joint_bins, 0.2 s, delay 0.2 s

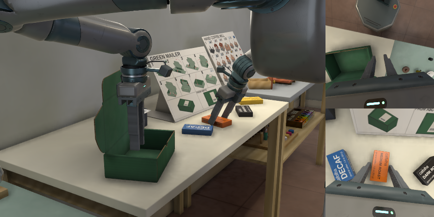R joints 78 58 -123 106 31 -43 -95, 598 -398 800, 47 -2 -88, -4 -100 0, 69. L joints 86 45 -114 136 68 -74 127, 399 200 916, 0 0 -100, -53 85 0, 30. Torso joints 802. Base. Camera -336 817 1278, 69 -67 -27, -70 -72 -2

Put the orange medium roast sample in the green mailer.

128 128 128 128 128 128 128 122 128 128 128 128 128 128 128 61 128 128 128 128
